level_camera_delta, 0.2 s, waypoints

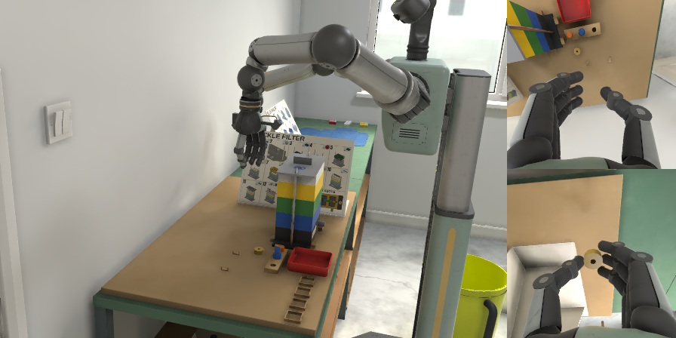R 17 586 2130, 0 100 0, 27 0 96, 25, tips 0 -20 144, 23 19 146, 0 23 147, -23 16 146. L 0 408 1413, 0 100 0, -51 0 -86, 26, tips 0 23 145, 23 -21 147, 0 -21 147, -23 -21 147. Base. Camera 739, 1 29 96, 100 -4 0

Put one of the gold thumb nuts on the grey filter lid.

R512410482501501499486t500499500i500502500m500496499r500501500 L500500500500500500499t500500501i500500500m500500500r500500500 B500500500
